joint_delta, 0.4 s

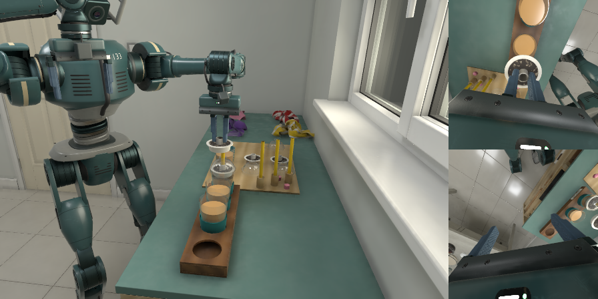R joints 123 38 -89 112 -58 99 -103, 350 -121 392, 0 0 -100, 0 100 0, 110. L joints 93 40 -85 93 -87 97 5, 495 189 246, -1 0 -100, -74 -67 0, 20. Torso joints 409. Base. Camera 1137 -350 530, -71 61 -36, 65 76 1

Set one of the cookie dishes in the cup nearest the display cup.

L464463483457468461490480 B500500500
